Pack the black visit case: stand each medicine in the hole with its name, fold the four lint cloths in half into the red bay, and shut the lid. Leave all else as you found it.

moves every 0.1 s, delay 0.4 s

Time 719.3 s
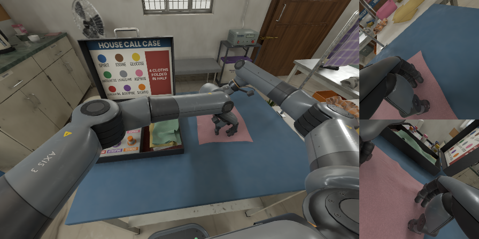C546 R549621389490600500401490496039t517519624i526573625m506574624r487540566e592565308 L550620347492600500401492493038t517480623i526426625m506426624r487460567e455556302 E489546

R491502500 L492502500i500504500
R491502500t501506500 L492502500
R491502500t501504500i500499500m500499500 L491502500i500505500
R492502500t501508500i500497500m500497500r500500498 L492502500
R492502499t501509499i500496499m500496499r500500497 L492502501i499506499
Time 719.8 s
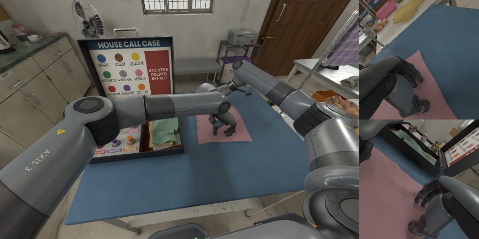C546 R546621389491600500401491496041t516517623i526573625m506574624r487540566e592565308 L547620347492600500401492493039t517480623i526424625m506426624r487460567e452554302 E489546

R494502499t501508499 L493502501
R496502500i500498500m500498500r500500497 L495502500
Rt500502500r500500497
Rt500496501i500504501m500504501r500500504
Rr500500505
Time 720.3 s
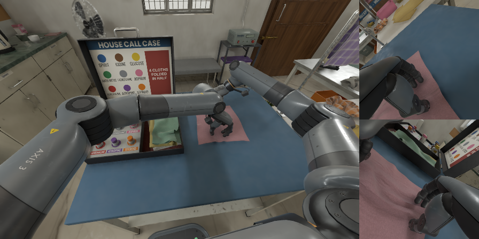C546 R542621389491600500401491496032t517522623i526570624m506571624r487540564e591566309 L544620346492600500401492493038t517480623i526426625m506426624r487460567e448554303 E489546

Rt500496500
Rt500496500m500501500
Rt500502500i500497500m500497500 Lt500498500i500504500m500503500
R502502500i500498500m500499500 L500501501t500496500m500505500
R504502500t501511499i500495499m500495499r500500498 L502501501t500496500
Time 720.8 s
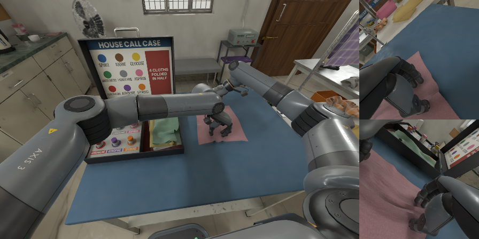C546 R542621389490600500401490496035t517521623i526573625m506573625r487540566e591566309 L543620346492600500401492493037t517480623i526427624m506426624r487460567e447554303 E489546

R506502501500500501500t500502500i500498500m500497500r500500499 L505501502500501501500t501490499i500505499m500504499r500500498
R507502501t501506499i500495499m500496499r500500499 L506501502t502481495i499510498m500508497r500500497
R507501500t501509498i499494499m500495499r500500497 L507501501500500501500t502479494i499511498m500509497
R508501500499500501500t500506499 L507500501t501489497i499506499m500506499r500500497
R508500500t500501500i500498500r500500497 L508500501t500500501m500501501r500500497
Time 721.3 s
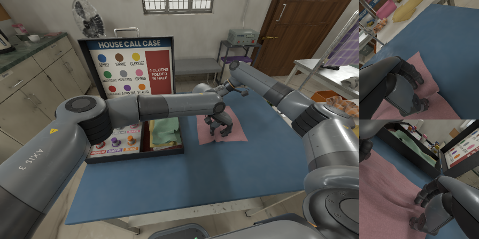C546 R543621389490600500401490496028t517526623i526569624m506570624r487540566e591566309 L544620346492600499401492494031t517477623i526430625m506431624r487460567e448554303 E489546

R507500500t500498501m500499500r500500497 L507500501t499506503i500499501r500500497
R508500500t500496502m500500501 L507500500t498517504i501491502m500492502r500500504
R507500500t499496501r500501498 L506500500500500501500
R505501500r500501500 L504500501i501492501
Ri500500501r500500501 Li501494501
